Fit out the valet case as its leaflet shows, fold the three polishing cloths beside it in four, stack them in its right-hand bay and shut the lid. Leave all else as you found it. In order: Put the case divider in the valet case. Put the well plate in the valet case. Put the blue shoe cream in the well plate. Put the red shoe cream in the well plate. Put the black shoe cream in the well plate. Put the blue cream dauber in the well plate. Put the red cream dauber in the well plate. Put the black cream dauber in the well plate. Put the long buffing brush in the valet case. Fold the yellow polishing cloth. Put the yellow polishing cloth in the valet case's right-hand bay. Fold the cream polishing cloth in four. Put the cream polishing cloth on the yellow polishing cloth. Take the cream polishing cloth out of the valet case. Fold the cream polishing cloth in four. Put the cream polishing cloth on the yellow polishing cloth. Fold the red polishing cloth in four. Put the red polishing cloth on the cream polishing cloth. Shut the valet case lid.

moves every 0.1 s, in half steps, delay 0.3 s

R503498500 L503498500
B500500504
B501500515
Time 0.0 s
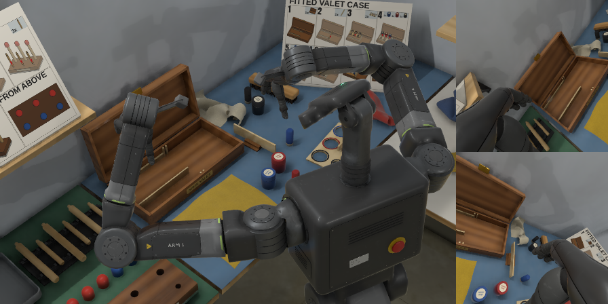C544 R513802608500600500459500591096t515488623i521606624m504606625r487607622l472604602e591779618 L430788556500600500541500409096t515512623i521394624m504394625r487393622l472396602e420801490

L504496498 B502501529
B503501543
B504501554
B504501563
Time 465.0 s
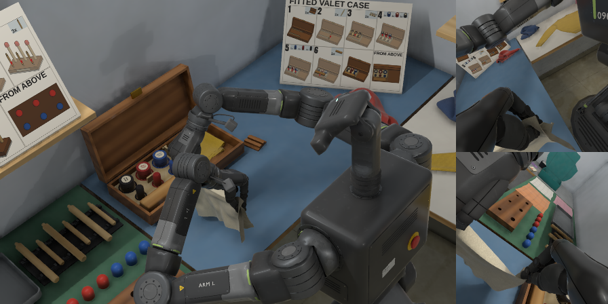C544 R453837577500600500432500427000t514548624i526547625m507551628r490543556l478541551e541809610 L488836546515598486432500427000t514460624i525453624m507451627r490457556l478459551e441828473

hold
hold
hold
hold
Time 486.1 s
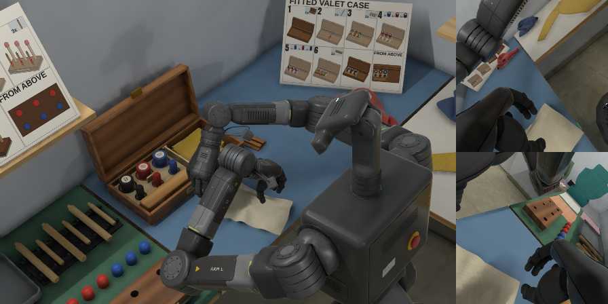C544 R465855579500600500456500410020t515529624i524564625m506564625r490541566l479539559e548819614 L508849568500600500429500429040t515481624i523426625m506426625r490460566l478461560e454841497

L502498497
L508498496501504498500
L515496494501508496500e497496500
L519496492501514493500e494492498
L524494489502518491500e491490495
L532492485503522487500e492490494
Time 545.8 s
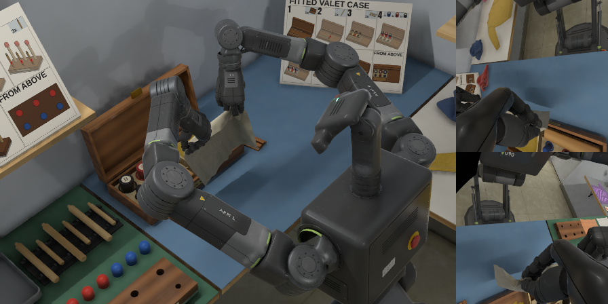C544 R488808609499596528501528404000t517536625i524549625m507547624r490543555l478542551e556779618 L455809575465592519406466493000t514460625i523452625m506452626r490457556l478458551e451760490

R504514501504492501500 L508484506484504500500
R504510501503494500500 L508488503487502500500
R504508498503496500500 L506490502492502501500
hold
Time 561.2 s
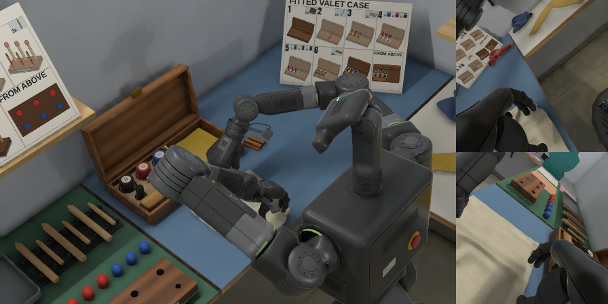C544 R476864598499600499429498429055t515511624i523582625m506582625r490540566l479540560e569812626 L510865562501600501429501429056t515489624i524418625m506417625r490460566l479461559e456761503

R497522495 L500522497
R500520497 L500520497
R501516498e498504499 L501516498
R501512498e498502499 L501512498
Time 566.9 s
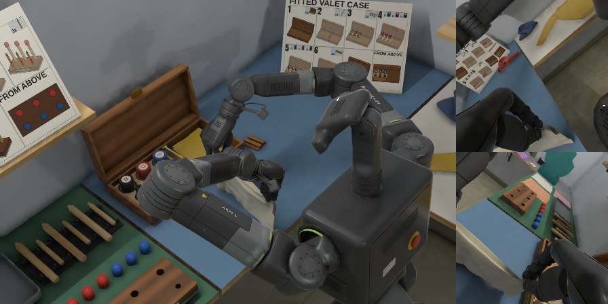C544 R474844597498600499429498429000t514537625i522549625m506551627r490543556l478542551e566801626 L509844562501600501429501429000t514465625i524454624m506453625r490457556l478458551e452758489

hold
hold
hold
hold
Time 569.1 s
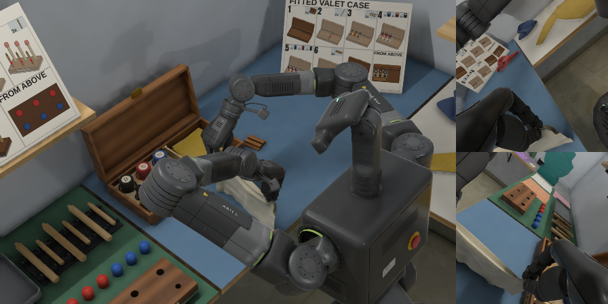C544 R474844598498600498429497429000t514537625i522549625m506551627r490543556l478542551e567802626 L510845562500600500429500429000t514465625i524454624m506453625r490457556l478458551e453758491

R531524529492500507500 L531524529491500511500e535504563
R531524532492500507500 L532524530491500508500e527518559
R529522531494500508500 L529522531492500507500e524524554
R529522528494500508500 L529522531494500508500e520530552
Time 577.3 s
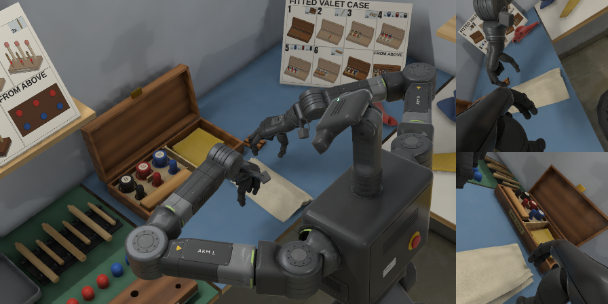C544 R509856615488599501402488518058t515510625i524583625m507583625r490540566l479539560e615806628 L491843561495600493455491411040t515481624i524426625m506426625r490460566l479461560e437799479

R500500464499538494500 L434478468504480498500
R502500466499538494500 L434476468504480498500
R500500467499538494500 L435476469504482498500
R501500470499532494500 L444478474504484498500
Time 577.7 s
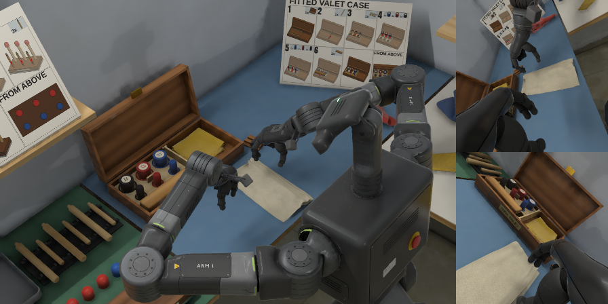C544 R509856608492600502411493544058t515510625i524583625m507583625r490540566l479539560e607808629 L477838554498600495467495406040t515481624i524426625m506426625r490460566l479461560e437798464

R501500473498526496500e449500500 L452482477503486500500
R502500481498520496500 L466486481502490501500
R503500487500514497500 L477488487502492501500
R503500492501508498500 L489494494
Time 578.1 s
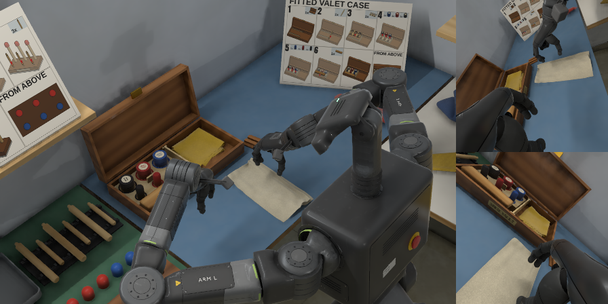C544 R509857601496600502425496566058t515510625i524583625m507583625r490540566l479539560e594811630 L463833548500600499480499402040t515481624i524426625m506426625r490460566l479461560e438798451

R502498497
hold
hold
hold
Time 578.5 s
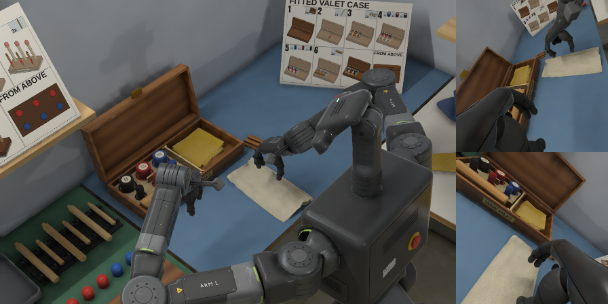C544 R509857598498600502433497574058t515510625i524583625m507583625r490540566l479539560e588811630 L457831546500600500486500401040t515481624i524426625m506426625r490460566l479461560e439798447

hold
L504498501
R503500500
hold
R503498500
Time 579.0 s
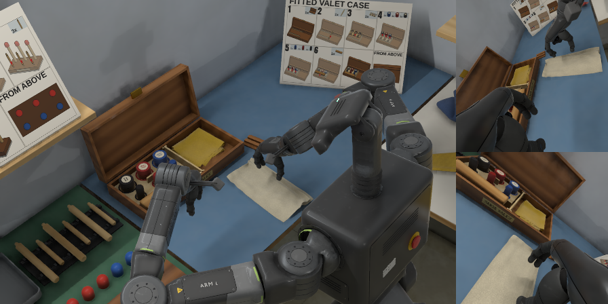C544 R509857599498600502433497574058t515510625i524583625m507583625r490540566l479539560e588811630 L457831546500600500486500401040t515481624i524426625m506426625r490460566l479461560e439798447

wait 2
R502502501
R499508502
R499516502
R499518502
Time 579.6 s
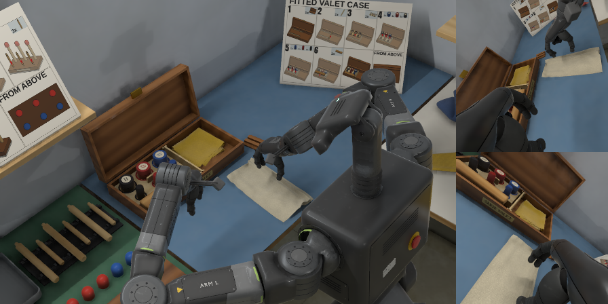C544 R509857599499600502433497574058t515510625i524583625m507583625r490540566l479539560e588811630 L458831546500600500486500401040t515481624i524426625m506426625r490460566l479461560e439798447

R498522503
R498524503
R498526503500498500500
R498526503
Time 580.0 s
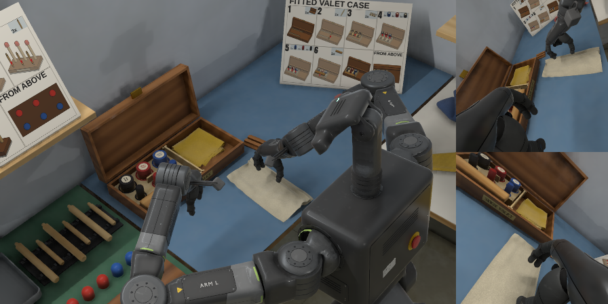C544 R509860599499600502433497574058t515510625i524583625m507583625r490540566l479539560e588813630 L458831546500600500486500401040t515481624i524426625m506426625r490460566l479461560e439798447

R498524503
R499526502
R500524500
R501522498
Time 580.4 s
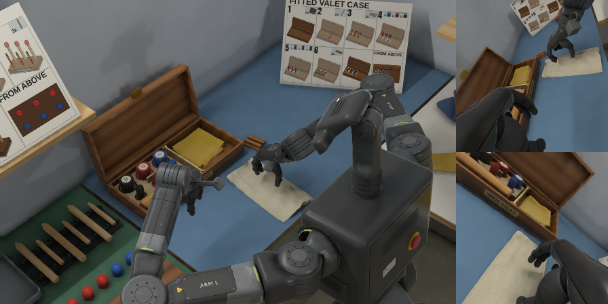C544 R508866600499600502432498573058t515510625i524583625m507583625r490540566l479539560e588815629 L458831546500600500486500401040t515481624i524426625m506426625r490460566l479461560e439798447

R501516498
R501510498
R503504500
hold
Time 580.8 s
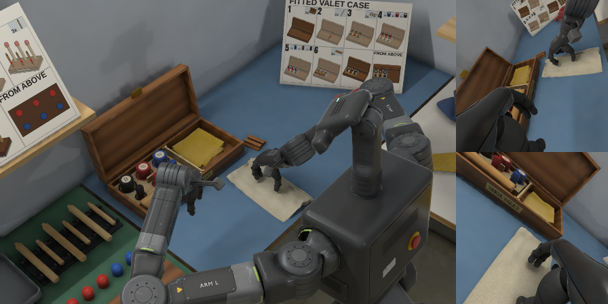C544 R507871600499600502432498573058t515510625i524583625m507583625r490540566l479539560e589818629 L458831546500600500486500401040t515481624i524426625m506426625r490460566l479461560e439798447

hold
hold
Rt500502500i500499500m500499500
Rt500506500i500495500m500495500
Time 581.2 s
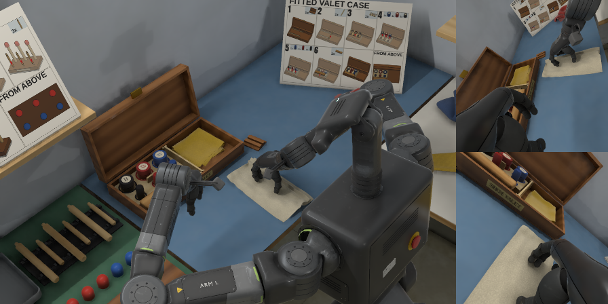C544 R507873600499600502432498574058t515510625i524583625m507583625r490540566l479539560e589819628 L458831546500600500486500401040t515481624i524426625m506426625r490460566l479461560e439798447

hold
Rt500505500i500495500m500495500
Rt500504500i500495500m500495500
Rt500504500i500495500m500495500
Rt500504500i500495500m500495500
Rt500504500i500496500m500495500
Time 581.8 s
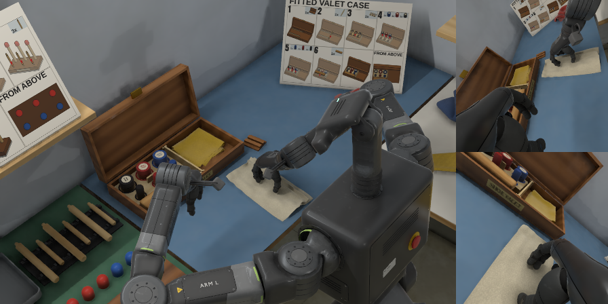C544 R507873600499600502432498573047t515515625i524578625m506578625r490540566l479539560e589819628 L458831546500600500486500401040t515481624i524426625m506426625r490460566l479461560e439798447

Rt500505500i500496500m500495500
Rt500505500i500496500m500495500
Rt500505500i500496500m500495500
Rt500505500i500496500m500495500
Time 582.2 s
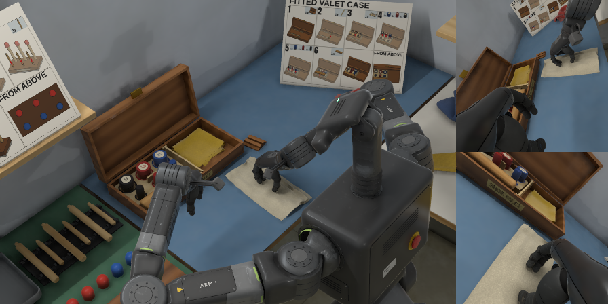C544 R507873600499600502432498573037t515519625i524572625m506571625r490540566l479539560e589819628 L458831546500600500486500401040t515481624i524426625m506426625r490460566l479461560e439798447

Rt500506500i500496500m500495500
Rt500506500i500496500m500495500
Rt500506500i500496500m500495500
Rt500506500i500495500m500494500
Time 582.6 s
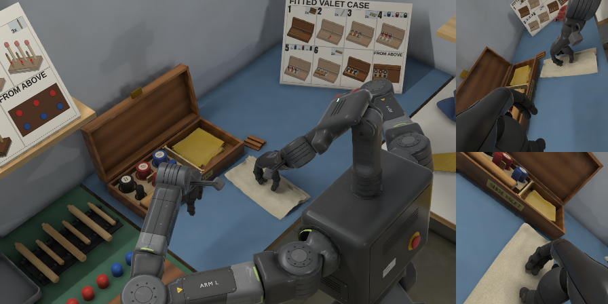C544 R507873600499600502432498573026t515524625i524566625m506565625r490540566l479539560e589819628 L458831546500600500486500401040t515481624i524426625m506426625r490460566l479461560e439798447

Rt500506500i500495500m500494500
Rt500506500i500495500m500494500
Rt500506500i500495500m500494500
Rt500507499i500495500m500494499
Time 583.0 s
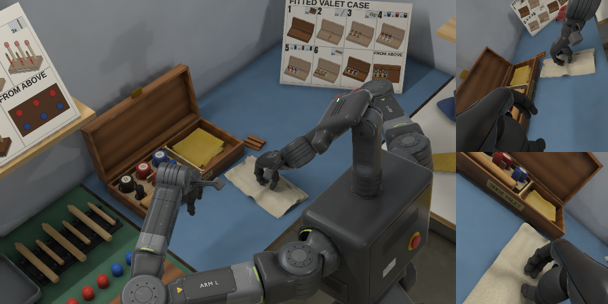C544 R507873600499600502432498573014t515531625i524561625m506558626r490540566l479539560e589819628 L458831546500600500486500401040t515481624i524426625m506426625r490460566l479461560e439798447

Rt500507499i500495500m500494499
Rt500507500i500495500m500494500
Rt500504499i500494499
R501500498t500502499i500493499m499498499
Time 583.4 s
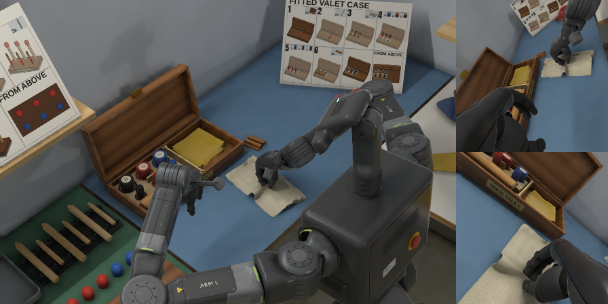C544 R507873600499600502432498573002t515537625i524555626m507552626r490540566l479539560e589819628 L458831546500600500486500401040t515481624i524426625m506426625r490460566l479461560e439798447

Rt501512496i498495498m499493496l500500499 L503498500
Rt502524492i497492497m498488494r500500497l500500497
Rt504534486i496488494m498484491l501500497
Rt504535485i496487494m498483490r500500497
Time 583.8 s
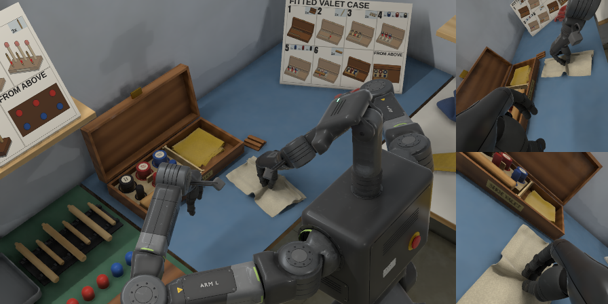C544 R507873600499600502432497573000t515535626i525550625m507551627r490540566l479539560e589819628 L458831546500600500486500401040t515481624i524426625m506426625r490460566l479461560e439798447

Rt504533485r500500497l501501498
Rl501500498
Rr500500497l500500498
R502496501r500500497l500500498e499492502
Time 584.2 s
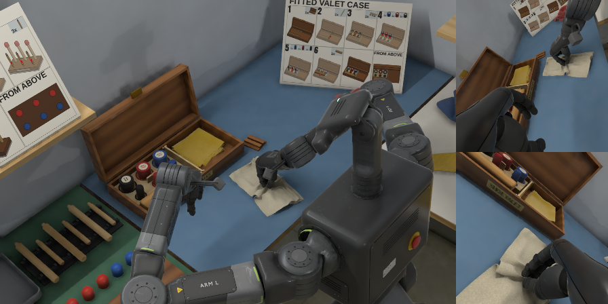C544 R507873600499600502432497573000t516539625i524551626m506550627r490540563l479539557e589819628 L458831546500600500486500401040t515481624i524426625m506426625r490460566l479461560e439798447

R502488501l500500498e498488503
R501474498r500501497l500501498e499484504
R501460498l500501498
R503448500
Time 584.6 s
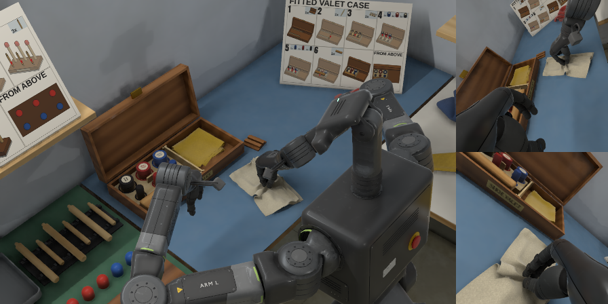C544 R507872600499600502432498573000t516539625i523551626m506550627r490540559l479540554e589819629 L458831546500600500486500401040t515481624i524426625m506426625r490460566l479461560e439798447

R503440500r499501499l500501499
R500438500500498500500l500501499
R496440502r499501499
R491444505500498500500r500502499
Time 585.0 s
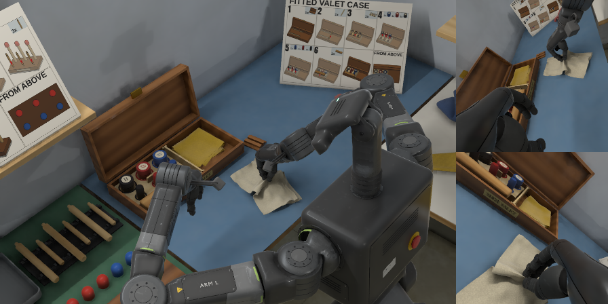C544 R507864600499600502432497573000t516539625i523551626m506550627r490541557l479541552e588815629 L458831546500600500486500401040t515481624i524426625m506426625r490460566l479461560e439798447

R481450511500498500500e488470503
R472456516500496500500e486470502
R464460520500496500500
R459462523500496500500
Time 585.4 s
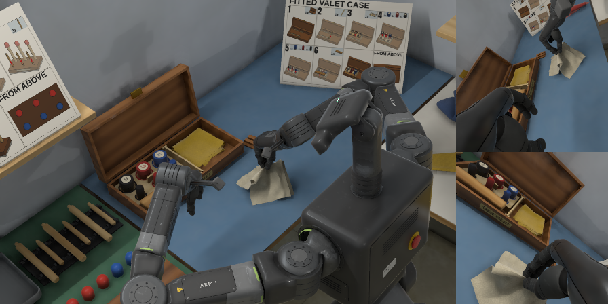C544 R506852601499600502431497573000t516539625i523551626m506550627r490543556l478542551e587809630 L458831546500600500486500401040t515481624i524426625m506426625r490460566l479461560e439798447

R457466525500496500500
R457468525499494502500
R463472524
R470474519502496501500
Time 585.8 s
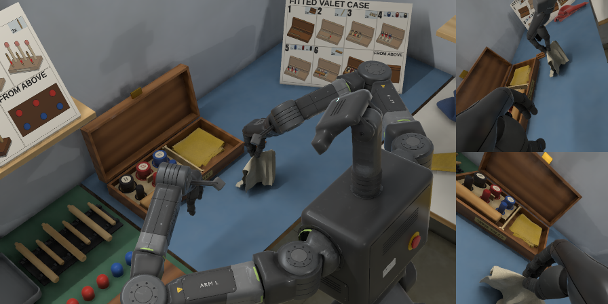C544 R498844606499600502429498571000t516539625i523551626m506550627r490543556l478542551e583804630 L458831546500600500486500401040t515481624i524426625m506426625r490460566l479461560e439798447

R476478514
R485486509
R495494503
hold
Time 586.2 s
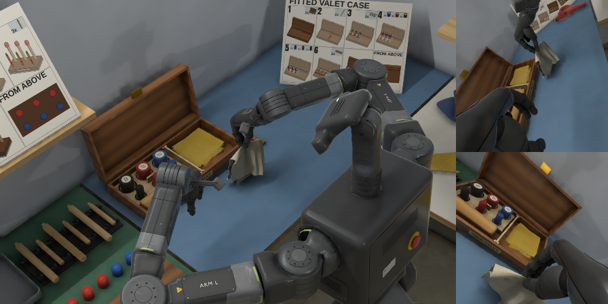C544 R490839610499600502427498568000t516539625i523552626m506550627r490543556l478542551e579802629 L458831546500600500486500401040t515481624i524426625m506426625r490460566l479461560e439798447

hold
hold
hold
hold
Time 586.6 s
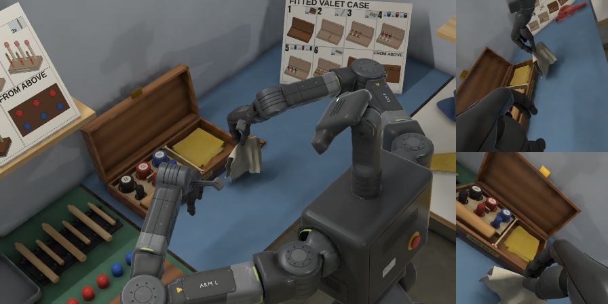C544 R488838611499600502427497568000t516539625i523552626m506550627r490543556l478542551e578801629 L458831546500600500486500401040t515481624i524426625m506426625r490460566l479461560e439798447

hold
hold
hold
hold
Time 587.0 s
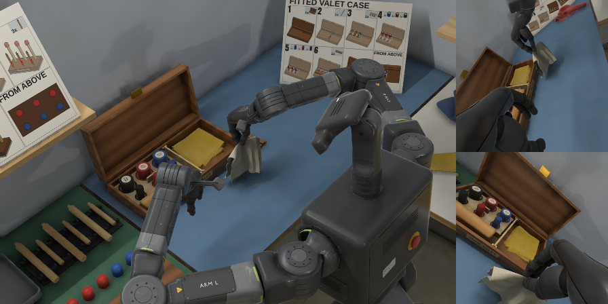C544 R488838611498600502427497568000t516539625i523552626m506550627r490543556l478542551e578801629 L458831546500600500486500401040t515481624i524426625m506426625r490460566l479461560e439798447

hold
hold
hold
hold
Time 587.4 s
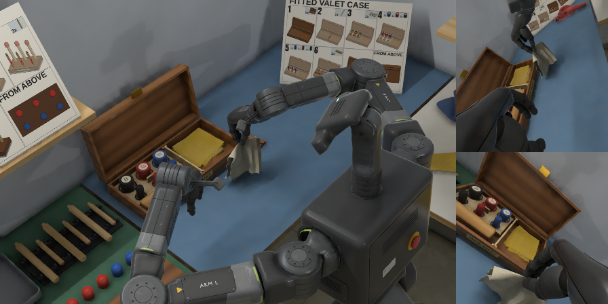C544 R488838611498600502427497568000t516539625i523552626m506550627r490543556l478542551e578802629 L458831546500600500486500401040t515481624i524426625m506426625r490460566l479461560e439798447

hold
hold
R496498505
R490500510
R482504516
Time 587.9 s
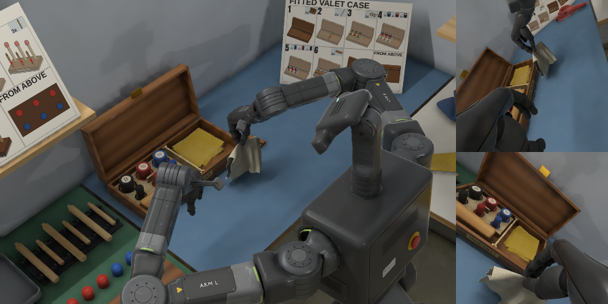C544 R488838611498600502427497568000t516539625i523552626m506550627r490543556l478542551e578802629 L458831546500600500486500401040t515481624i524426625m506426625r490460566l479461560e439798447

R476506524
R471508528e487500497
R468508531
R468508531
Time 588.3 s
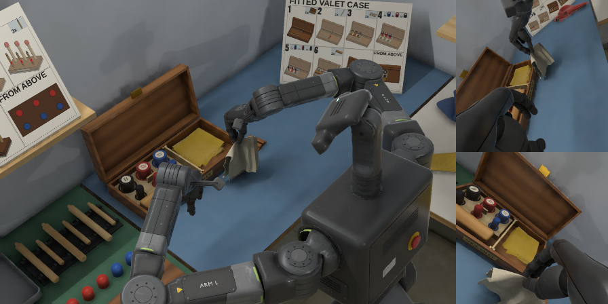C544 R485839614499600502427498568000t516539625i523552626m506550627r490543556l478542551e577802629 L458831546500600500486500401040t515481624i524426625m506426625r490460566l479461560e439798447

R468510531
R468512531
R470514532500498503500
R469518529502498504500
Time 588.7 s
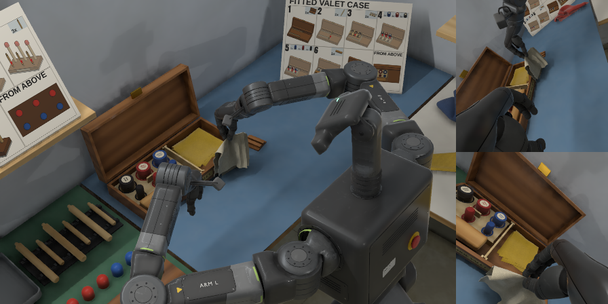C544 R478841620499600502427498568000t516539625i523552626m506550627r490543556l478542551e573802628 L458831546500600500486500401040t515481624i524426625m506426625r490460566l479461560e439798447

R472520529503500505500
R471520528
R469520529505500504500e481508492
R471522528505500504500e481506492
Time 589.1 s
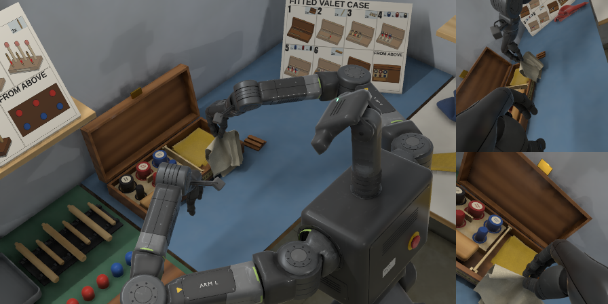C544 R471845627498600502426496568000t516539625i523552626m506550627r490543556l478542551e569805627 L458831546500600500486500401040t515481624i524426625m506426625r490460566l479461560e439798447

R473522527503500505500
R473522527503500505500
R473524527505500507500
R475526526506502505500
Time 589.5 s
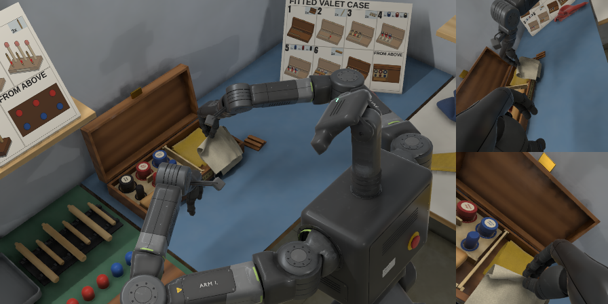C544 R464850633495600505427493567000t516539625i523552626m506550627r490543556l478542551e565806625 L458832546500600500486500401040t515481624i524426625m506426625r490460566l479461560e439798447

R475528526505502507500
R475528526505500507500
R476528524507500508500
R478526521507500508500
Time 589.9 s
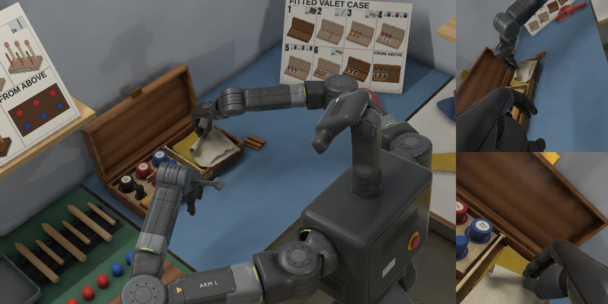C544 R458856639492599508427489568000t516539625i523552626m506550627r490543556l478542551e561810623 L458831546500600500486500401040t515481624i524426625m506426625r490460566l479461560e439798447

R481524518507500508500
R486518514507500508500
R493514509
R498506506503500502500
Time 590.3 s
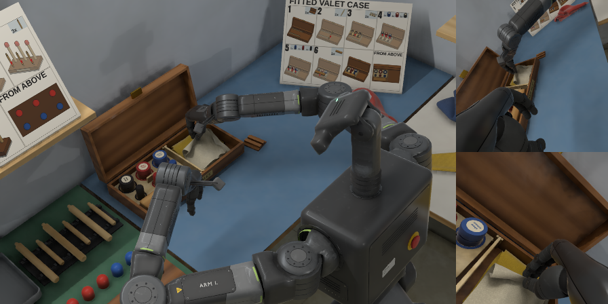C544 R453862644487599512428483567000t516539625i523552626m506550627r490543556l478542551e557814621 L458831546500600500486500401040t515481624i524426625m506426625r490460566l479461560e439798447

hold
hold
hold
R499498502
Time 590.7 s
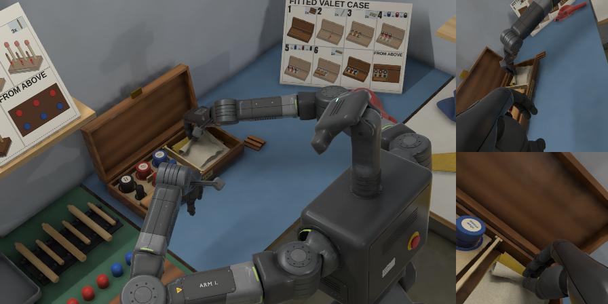C544 R451865646485598515428479566000t516539625i523552626m506550627r490543556l478542551e555816619 L458831546500600500486500401040t515481624i524426625m506426625r490460566l479461560e439798447

R495500506
R494500508
R494500508
hold
hold
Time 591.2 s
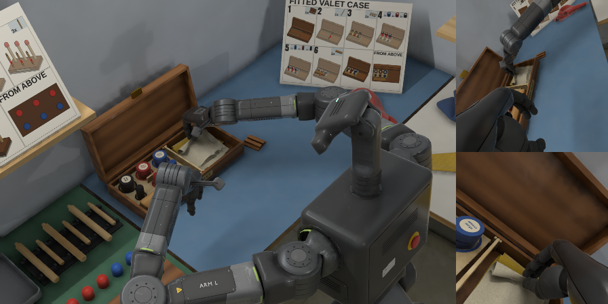C544 R450865647485598515428479566000t516539625i523552626m506550627r490543556l478542551e554816619 L458831546500600500486500401040t515481624i524426625m506426625r490460566l479461560e439798447

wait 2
Rt502520491i499494496m499493494r500499502l500499501
Rt500499497i501509499m500511499r500497506l500499503
Rt499483499i501517500m500524501r500498508l501497506
Rt499479500i500515500m500520499r500499507l501498507
